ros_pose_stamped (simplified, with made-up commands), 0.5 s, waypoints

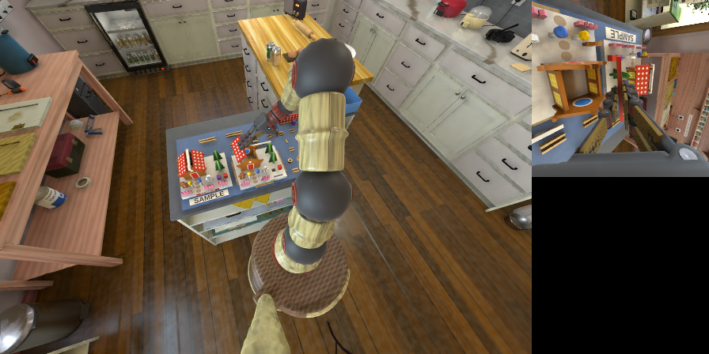R 531 -110 179, 24 74 -62, 19 60 78, 6. Base. Camera 28 148 836, 39 -31 -87, -62 -79 0
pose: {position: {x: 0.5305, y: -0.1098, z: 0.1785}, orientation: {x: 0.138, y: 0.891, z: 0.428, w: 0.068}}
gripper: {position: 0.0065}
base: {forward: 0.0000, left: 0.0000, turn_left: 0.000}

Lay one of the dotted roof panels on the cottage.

pose: {position: {x: 0.5304, y: -0.1090, z: 0.1363}, orientation: {x: 0.155, y: 0.882, z: 0.439, w: 0.079}}
gripper: {position: 0.0000}
base: {forward: -0.0001, left: 0.0000, turn_left: 0.000}
